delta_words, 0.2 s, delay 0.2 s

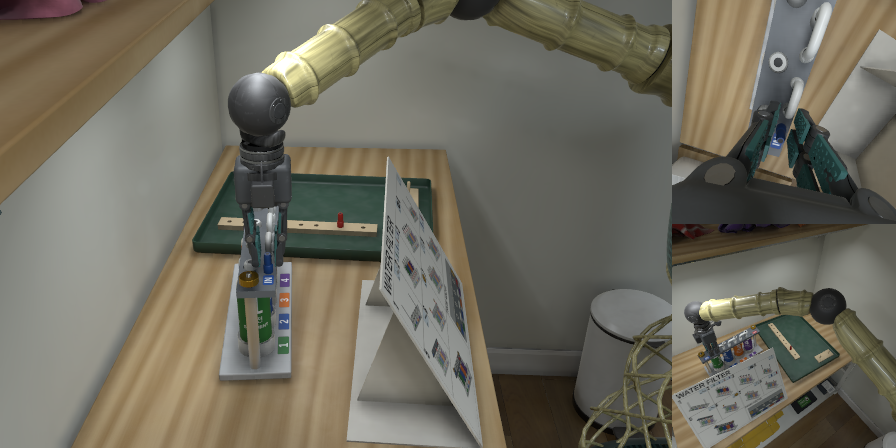R -108 553 936, 0 100 -1, 100 0 6, 22. Base. Camera 1557, 0 48 88, 100 0 0

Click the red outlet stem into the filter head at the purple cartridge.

R right 2 up 35 away 3 B500500500
